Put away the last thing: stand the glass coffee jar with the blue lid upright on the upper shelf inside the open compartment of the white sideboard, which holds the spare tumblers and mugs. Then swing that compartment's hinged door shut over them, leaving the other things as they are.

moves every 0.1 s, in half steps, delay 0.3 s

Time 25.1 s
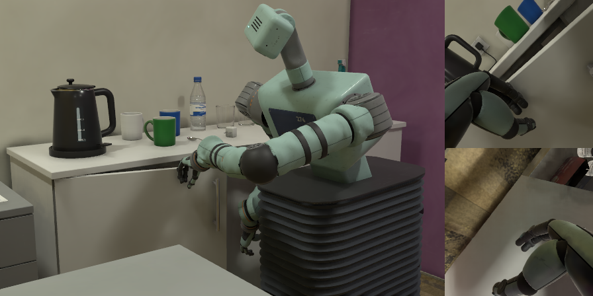C511 R536681721557553562427568508059t513504605i517575605m504576605e566595736 L477606662478591534557541429016t513475605i518446605m504446605e527569561

L484496538
L488496531502500501500
L492498521
L497496510
L502496504
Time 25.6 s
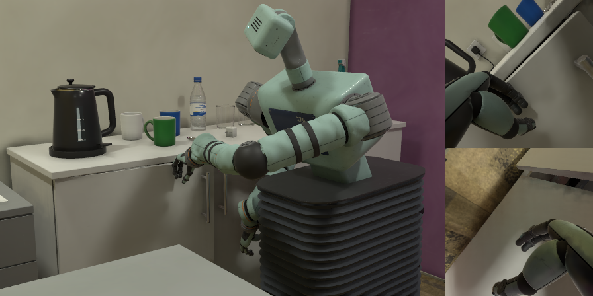C511 R536681721557553562427568508059t513504605i517575605m504576605e566595736 L472606674477591535556542429016t513475605i518446605m504446605e523570574

hold
hold
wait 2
L500498497
hold
hold
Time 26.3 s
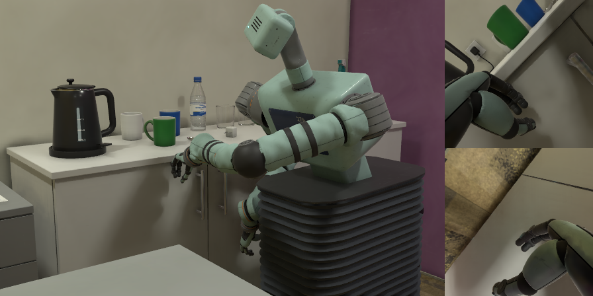C511 R536681721557553562427568508059t513504605i517575605m504576605e566595736 L471606677477591535556542429016t513475605i518446605m504446605e523570577

hold
L506486485t500505500i500495500m500495500
L512474467t500511500i500489500m500489500
L516468455t500513500i500487500m500487500
L518464451
L518462449
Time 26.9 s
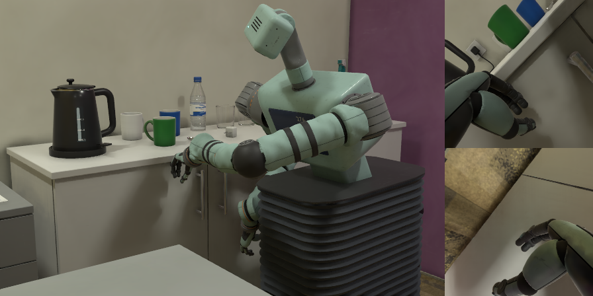C511 R536681721557553562427568508059t513504605i517575605m504576605e566595736 L471606675477591535556542429017t513476605i518445605m504446605e523569575

L518464449
L518466451
L516468457
L514474468
L510482480
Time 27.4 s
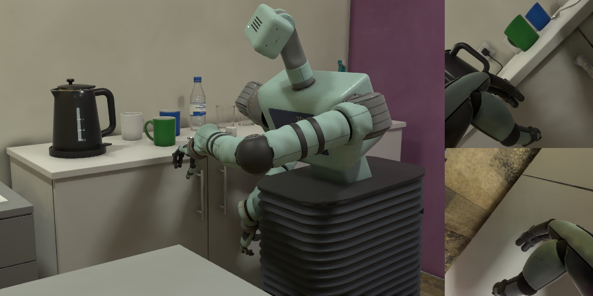C511 R536681721557553562427568508059t513504605i517575605m504576605e566595736 L475597662476590536556543429043t513488605i518433605m504433605e525563561

L504490491
L502496497
hold
hold
hold
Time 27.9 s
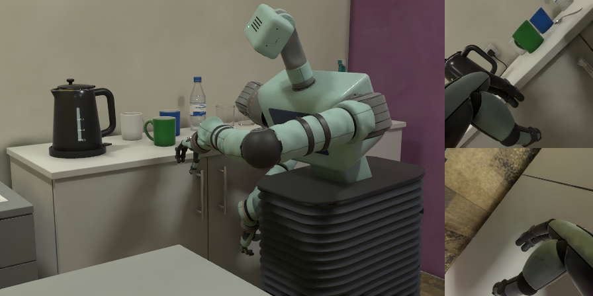C511 R536681721557553562427568508059t513504605i517575605m504576605e566595736 L478591654476590536556543429043t513489605i518433605m504433605e528559553

hold
hold
hold
hold
hold
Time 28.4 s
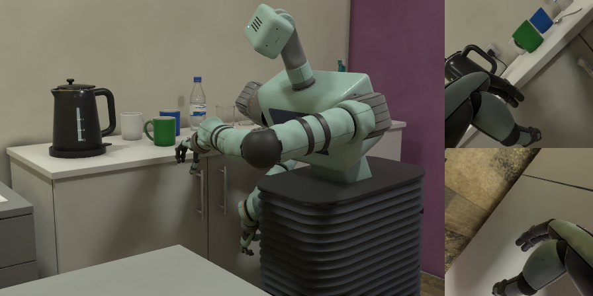C511 R536681721557553562427568508059t513504605i517575605m504576605e566595736 L478591654477591535556542429043t513489605i518433605m504433605e528559553

hold
hold
hold
hold
hold
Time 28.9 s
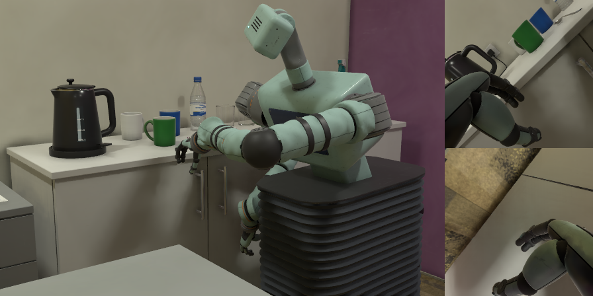C511 R536681721557553562427568508059t513504605i517575605m504576605e566595736 L478591654477591535556542429043t513489605i518433605m504433605e528559553

done
